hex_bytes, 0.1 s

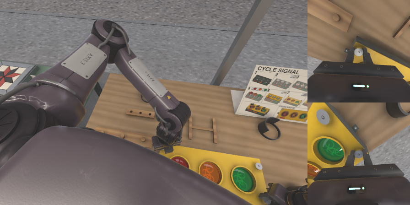R 432 634 -43, 0 100 1, 72 1 -70, 25. L 48 635 157, 0 100 1, 97 0 23, 25. Base. Camera 743, 0 85 53, 100 0 0

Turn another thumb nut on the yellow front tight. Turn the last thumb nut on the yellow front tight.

8008008007FE804A77D368008008007FC7FFA78D36800800800
